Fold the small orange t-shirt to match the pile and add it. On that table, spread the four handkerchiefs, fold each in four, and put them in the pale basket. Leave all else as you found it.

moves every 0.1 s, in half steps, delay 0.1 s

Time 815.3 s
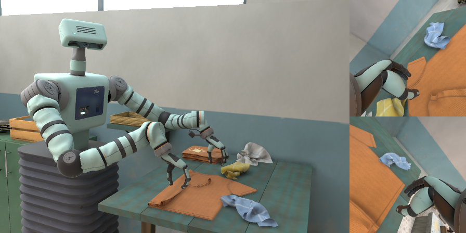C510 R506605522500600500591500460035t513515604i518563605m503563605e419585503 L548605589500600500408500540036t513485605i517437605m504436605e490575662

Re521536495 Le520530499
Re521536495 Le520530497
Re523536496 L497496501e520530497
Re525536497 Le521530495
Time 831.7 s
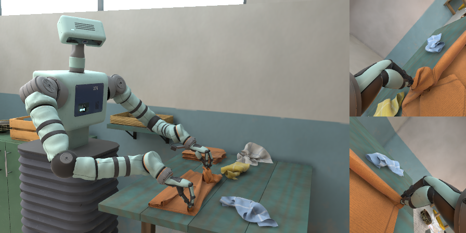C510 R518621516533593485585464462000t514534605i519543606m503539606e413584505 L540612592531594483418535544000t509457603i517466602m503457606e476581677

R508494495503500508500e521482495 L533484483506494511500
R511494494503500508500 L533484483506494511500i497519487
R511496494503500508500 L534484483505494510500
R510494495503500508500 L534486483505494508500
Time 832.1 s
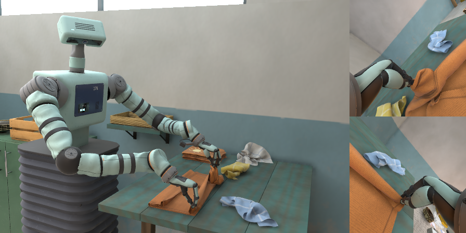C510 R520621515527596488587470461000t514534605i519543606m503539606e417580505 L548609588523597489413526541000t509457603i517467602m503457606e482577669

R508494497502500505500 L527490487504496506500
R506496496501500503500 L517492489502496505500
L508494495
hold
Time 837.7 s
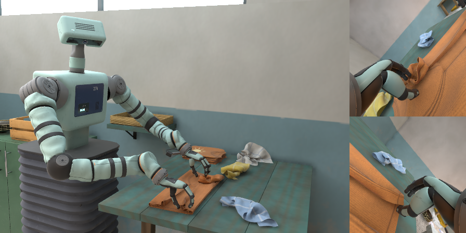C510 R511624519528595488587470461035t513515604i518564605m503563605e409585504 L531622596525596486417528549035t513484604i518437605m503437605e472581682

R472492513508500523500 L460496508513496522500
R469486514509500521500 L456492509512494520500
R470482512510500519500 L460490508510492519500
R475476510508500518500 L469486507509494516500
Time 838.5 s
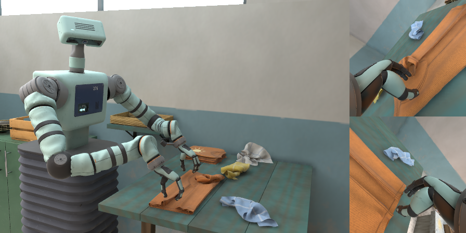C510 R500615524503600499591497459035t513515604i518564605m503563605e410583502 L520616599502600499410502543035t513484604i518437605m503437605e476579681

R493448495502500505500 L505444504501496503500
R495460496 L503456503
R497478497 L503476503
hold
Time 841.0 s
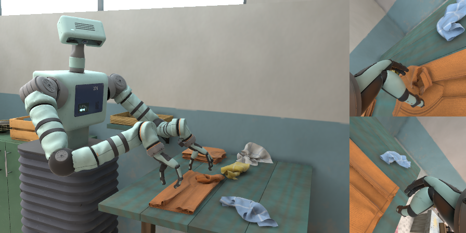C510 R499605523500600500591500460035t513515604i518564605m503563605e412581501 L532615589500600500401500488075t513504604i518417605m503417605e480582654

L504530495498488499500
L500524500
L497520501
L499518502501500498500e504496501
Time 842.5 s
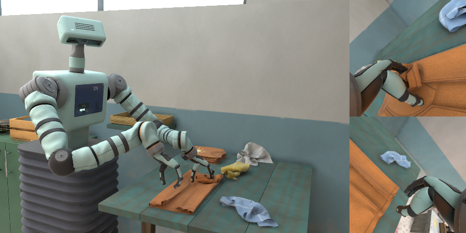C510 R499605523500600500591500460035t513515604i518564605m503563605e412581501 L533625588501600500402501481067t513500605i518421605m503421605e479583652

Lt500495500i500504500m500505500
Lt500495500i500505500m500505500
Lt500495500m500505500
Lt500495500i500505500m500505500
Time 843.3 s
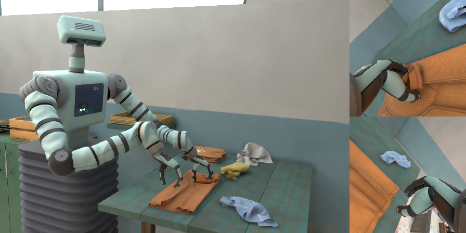C510 R499605523500600500591500460035t513515604i518564605m503563605e412581501 L533625588501600500402501481045t513490604i518431605m503433605e479583652

Lt500496500i500505500m500505500
Lt500496500i500505500m500505500
Lt500496500i500505500m500505500
Lt500496500i500505500m500505500
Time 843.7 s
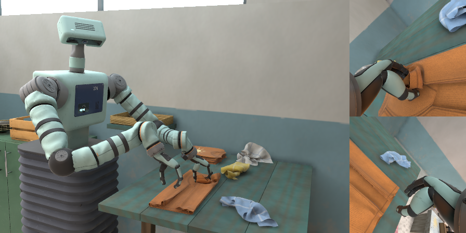C510 R499605523500600500591500460035t513515604i518564605m503563605e412581501 L533625588501600500402501481035t513485605i518437605m503439605e479583652

Lt500496500i500506500m500505500
Lt500496500i500506500m500505500
Lt500496500i500506500m500505500
Lt500495500i500506500m500505500
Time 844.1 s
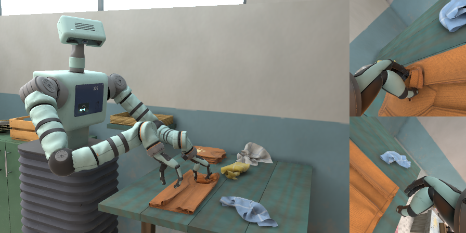C510 R499605523500600500591500460035t513515604i518564605m503563605e412581501 L533625588501600500402501481024t513480605i518444606m503445605e479583652

Lt500495500i500506500m500505500
Lt500495500i500506500m500505500
Lt500495500i500507500m500505500
Lt500495500i500507500m500505500
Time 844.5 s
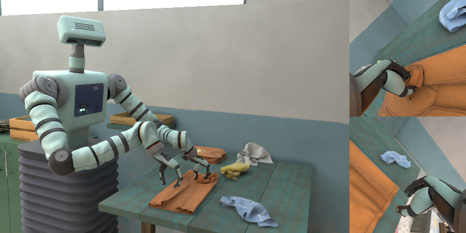C510 R499605523500600500591500460035t513515604i518564605m503563605e412581501 L533625588501600500402501481012t513475605i518451606m503451605e479583652

Lt500495500i500507499m500505500
Lt500495500i500508499m500506500
Lt500494500i500507499m500506500
Lt500494499m500506499
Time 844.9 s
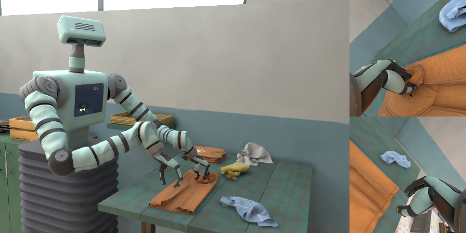C510 R499605523500600500591500460035t513515604i518564605m503563605e412581501 L533625588501600500402501481002t513471605i519457606m503457606e479583652

Li499503499m500504499
Lt501484494i498510496m501506497
Lt503470486i497520490m501510494
Lt506460475i496527483m501514490
hold
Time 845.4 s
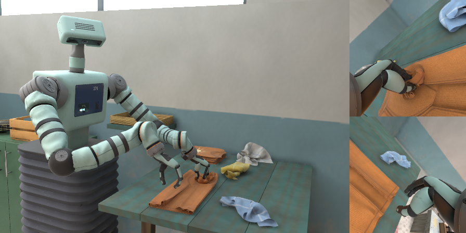C510 R499605523500600500591500460035t513515604i518564605m503563605e412581501 L533625588501600500402501481000t513470605i518458605m505459606e479583652

Lm499514491
hold
hold
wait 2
L500490500500502500500
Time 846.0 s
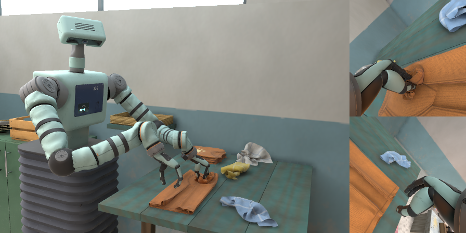C510 R499605523500600500591500460035t513515604i518564605m503563605e412581501 L533625588501600500402501481000t513470605i518458605m504459606e479583652

L503480499500504500500
L505472498500508500500
L507466498500510500500
L510466497500510500500
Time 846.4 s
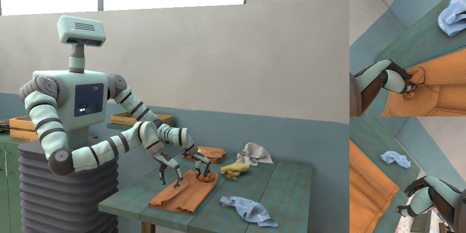C510 R499605523500600500591500460035t513515604i518564605m503563605e412581501 L534620587501600500401501486000t513470605i518458605m504459606e480581653

L512468496500510500500
L514468497500510500500
L514470497500510500500
L517472496500510500500
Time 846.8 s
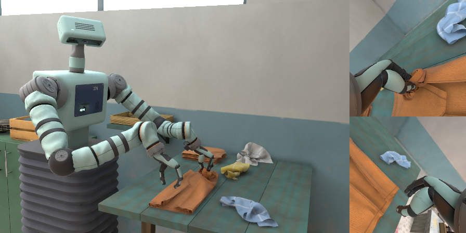C510 R499605523500600500591500460035t513515604i518564605m503563605e412581501 L538614586500600500400500494000t513470605i518458605m504459605e483578653

L519474495500508500500
L520474493498508499500
L523476492498510499500
L526476493500510500500
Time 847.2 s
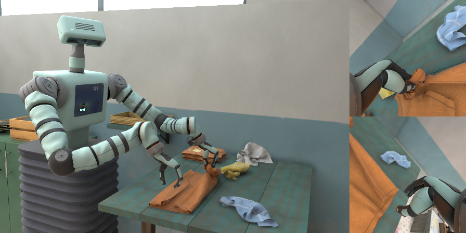C510 R499605523500600500591500460035t513515604i518564605m503563605e412581501 L543609584500600500400500501000t513470605i518458605m504459605e486574652

L526480493500508500500t505461476e519474490
L522484493498506499500
L515486495500506500500
L507490498
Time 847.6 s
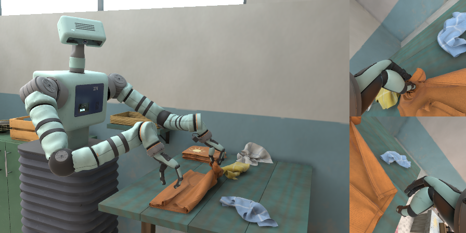C510 R499605523500600500591500460035t513515604i518564605m503563605e412581501 L548606583500600500400500506000t513470605i518458605m504459605e489570650

hold
hold
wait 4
Re507502498 Le503504499
R497494501e510510497 L497494501e505510498
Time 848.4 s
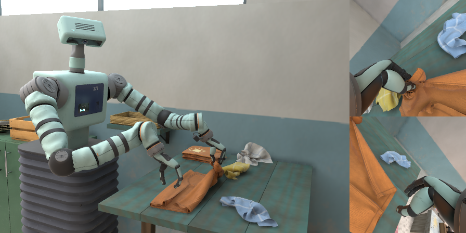C510 R499605523500600500591500460035t513515604i518564605m503563605e412581501 L548606583500600500400500507000t513470605i518458605m504459605e490570650

Re511516498 L498494499e509516499
Re514520497 Le510520497
Re517524496 Le511524498
Re519528496 L497494501e513528499
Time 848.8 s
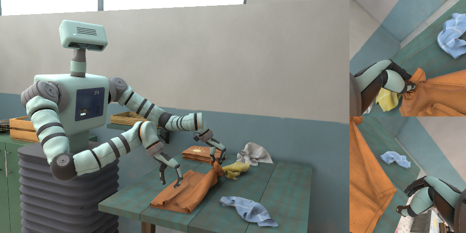C510 R499605523500600500591500460035t513515604i518564605m503563605e415586500 L548606583500600500400500507000t513470605i518458605m504459605e492575651

Re523530496 Le516530498
R499494502e525534497 Le517532496
Re527534498 Le517534494
Re527534496 Le517534494
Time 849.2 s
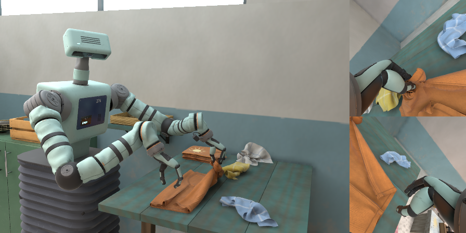C510 R499605523501600500591499460035t513515604i518564605m503563605e419594499 L548606583500600500400500507000t513470605i518458605m504459605e495582650

Re529534496 Le520534493
Re532534495 Le521536491
Re534532494 Le521536489
Re534532494 Le522536487
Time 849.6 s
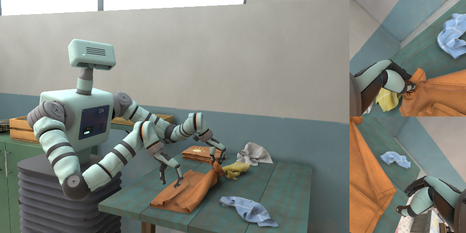C510 R499605523501600500591499460035t513515604i518564605m503563605e425602497 L548605583500600500400500507000t513470605i518458605m504459605e500590649

Re535528492 Le522536487
R497496501e532522489 L497496501e520532486
R497496501e527514487 L497496501e518526488
Re523506485 Le514520491
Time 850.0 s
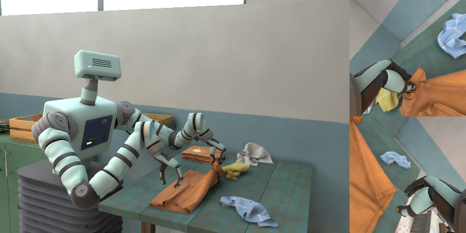C510 R499605523501600500591499460035t513515604i518564605m503563605e432607495 L549605583500600500400500507000t513470605i518458605m504459605e504598646

R496498500e518504486 L496498500e514516492
Re513502488 Le509512493
R497500501 L497500501
L497498501
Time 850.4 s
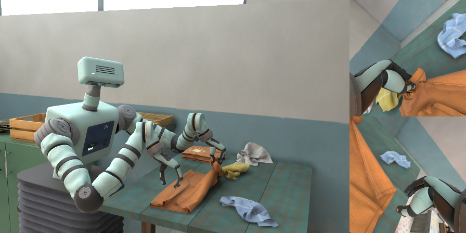C510 R499605522501600500591499460035t513515604i518564605m503563605e435607491 L549606583500600500400500507000t513469605i518458605m504459605e506600645

hold
hold
R497498501
hold
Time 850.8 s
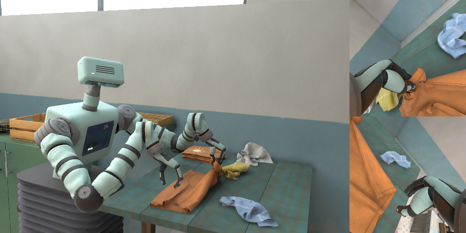C510 R499605523501600500591499460035t513515604i518564605m503563605e435607492 L548606583500600500400500507000t513469605i518458605m504459605e506600645

hold
L503500497499502502500
L509502493500506504500
L517506489502508507500
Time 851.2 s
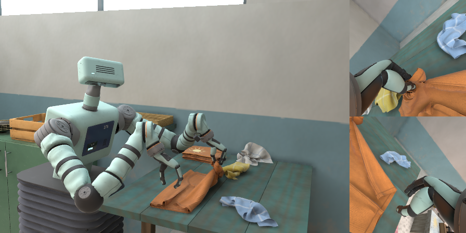C510 R499605523501600500591499460035t513515604i518564605m503563605e435607491 L550606582498600500400498509000t513470605i518458605m504459605e506600645

L522510487501510509500
L525512486500510511500
L522512487500510511500
L520512486501512509500
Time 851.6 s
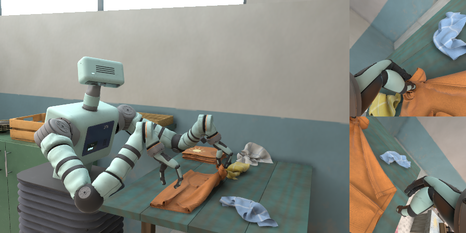C510 R499606523500600500591499460035t513515604i518564605m503563605e435607492 L555609579490599502402490516000t513470605i518458605m504459605e507598641

L522514487501512509500
L521514489501512509500
L520514488501512509500
L518516488501510509500
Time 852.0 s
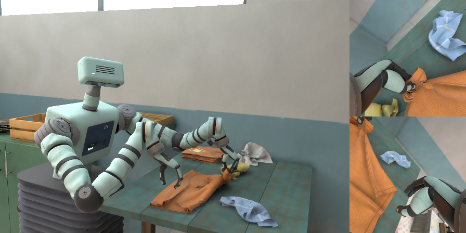C510 R499606523500600500591499460035t513515604i518564605m503563605e435607492 L560613576482598505405482525000t513470605i518458605m504459605e508595637

L518518488503510508500
L517518489503512508500
L517520489502512507500
L517520489502512507500
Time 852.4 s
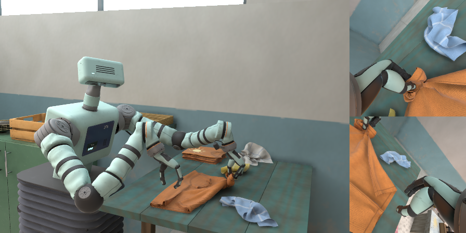C510 R499606523500600500591499460035t513515604i518564605m503563605e435607492 L565618573476597509409474532000t514470605i518458605m504459605e508592632

L514520491502510507500
L511516494502508505500
L508512497501506503500
L501504498500504500500
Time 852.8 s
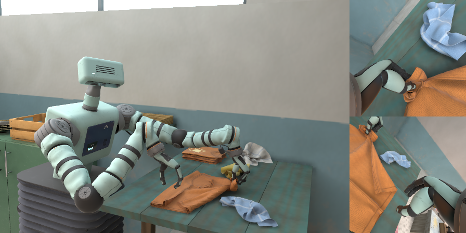C510 R499606522500600500591499460035t513515604i518564605m503563605e435607492 L568623571472595512413469538000t514470605i518458605m504459605e508588626

L497498501
hold
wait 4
L495496502
hold
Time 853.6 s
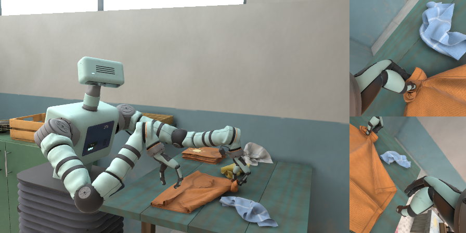C510 R499606523500600500591500460035t513515604i518564605m503563605e435607491 L568623571472595512413470539000t514470605i518458605m504459605e508588626

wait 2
Lt504465480i497523487m500510493
Lt501483492i499506496m500497498
Lt499508499i500485500m499481501
Lt499518500i500479500m499479501
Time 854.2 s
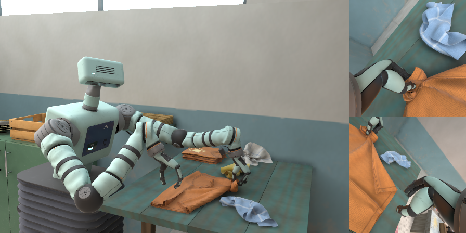C510 R499606523500600500591500460035t513515604i518564605m503563605e435607492 L568623571472595512413470539003t513468604i518454605m504452605e508588627

Lt499522501i500477499m499483500
Lt500513500i500487499m500490499
Lt500504500i500496500
Lm500498500
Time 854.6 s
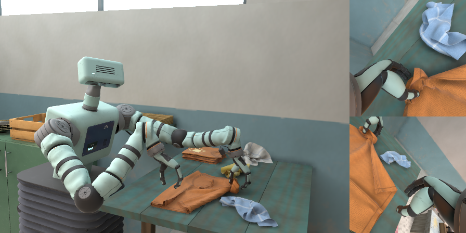C510 R499606523500600500591500460035t513515604i518564605m503563605e435607492 L568623571472595512413470539041t513487604i518433605m504435605e508588626

hold
Li500501500
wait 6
L497498503499500497500
L497498501498500495500
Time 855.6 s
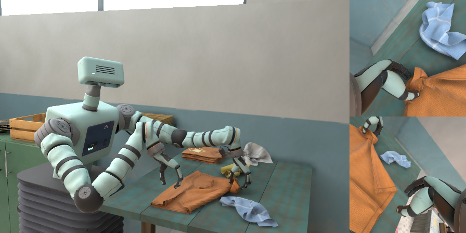C510 R499606522500600500591500460035t513515604i518564605m503563605e435607492 L568623571473596512413470539040t513487605i518435605m503434605e508589627

L497496501497500492500
L499496502495500490500
L504498500494500487500
L513498501493500484500
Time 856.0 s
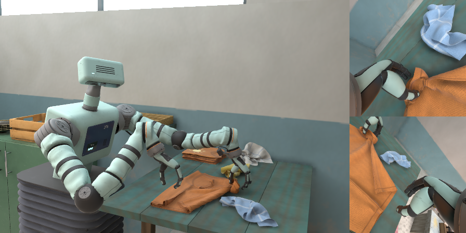C510 R499606523500600500591500460035t513515604i518564605m503563605e435607491 L569623571481598509411479540040t513487605i518435605m503434605e508592630

L518496498492500482500
L520498497490500481500
L523496496490500481500
L522490493490500481500
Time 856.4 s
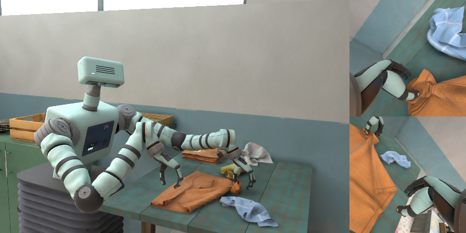C510 R499606523500600500591500460035t513515604i518564605m503563605e435607492 L575623570494600502409494541040t513487605i518435605m503434605e508594633

L517480494490500481500
L513466494492500482500
L506458496495500485500
L498456495
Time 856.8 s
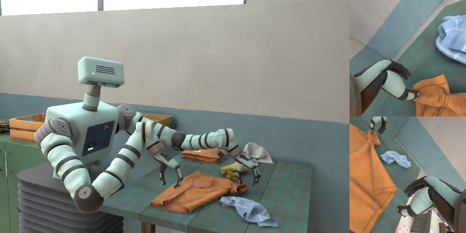C510 R499606523500600500591500460035t513515604i518564605m503563605e435607492 L579617568507600497409508541040t513487605i518435605m503434605e508594635

L490454494
L481452493
L477454493
L478462496
